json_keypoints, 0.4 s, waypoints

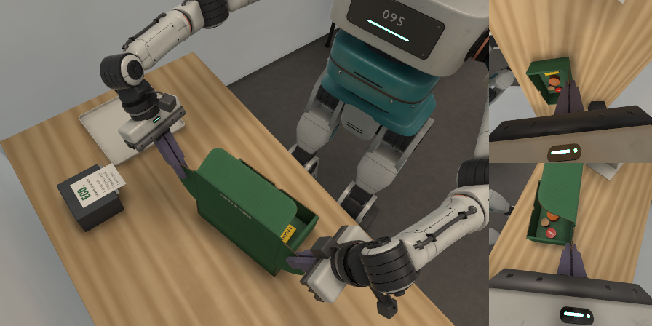R 622 -184 190, -2 47 -88, 100 -1 -2, 2. L 624 129 191, -2 -47 -88, 100 -1 -2, 2. Base. Camera 903 188 947, -43 -31 -85, -64 77 4
{"right": {"points": [623.8, -239.6, 295.9, 610.8, -183.5, 190.1, 632.8, -183.7, 189.5]}, "left": {"points": [627.3, 184.8, 297.1, 635.3, 128.9, 190.7, 613.3, 129.1, 191.2]}, "base": [0.0, 0.0, 0.000]}

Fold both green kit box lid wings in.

{"right": {"points": [588.9, -232.6, 296.3, 598.0, -176.5, 190.2, 616.5, -184.0, 189.7]}, "left": {"points": [590.8, 177.7, 297.6, 618.0, 129.0, 190.9, 599.0, 121.5, 191.4]}, "base": [-0.1, 0.0, 0.000]}
